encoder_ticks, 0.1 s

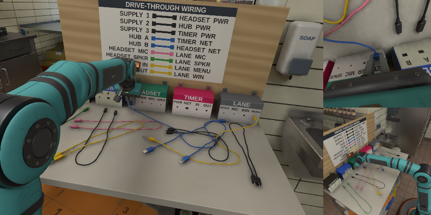R joints 15 13 88 0 49 1, 868 -218 54, 48 -13 -87, 27 96 0, 15. Base. Camera -28 -227 490, 88 -14 -46, -12 -99 6
2220,2194,3049,2044,2610,2059,15,0,0,2048

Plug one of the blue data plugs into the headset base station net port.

2219,2202,3040,2042,2608,2062,0,0,0,2048
